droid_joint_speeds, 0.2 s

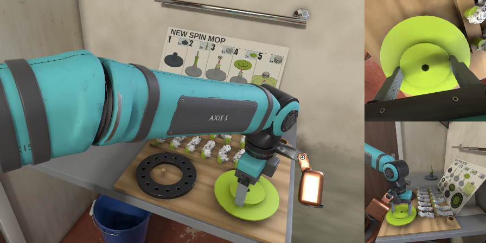R joints 36 2 107 0 71 72, 550 -357 48, 0 0 -100, 95 -32 0, 81. Camera 53 -305 545, 80 20 -56, 28 -96 7

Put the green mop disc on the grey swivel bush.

[0.00, -0.02, -0.10, 0.00, 0.13, 0.00, 0.35]
